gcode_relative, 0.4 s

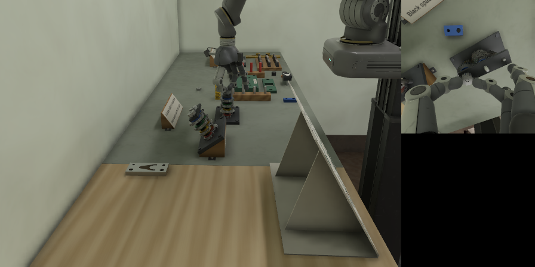R 506 -102 126, 0 0 -100, -48 -87 0, 19, tips 0 -23 159, 30 95 176, 0 19 161, -30 96 176. Base. Camera 411 1360 552, 13 -91 -38, -99 -13 -3

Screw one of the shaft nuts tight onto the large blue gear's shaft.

G91 G1 X-1.0 Y1.9 Z-0.1 A0.2 B0.2 C-45.0 S3.8
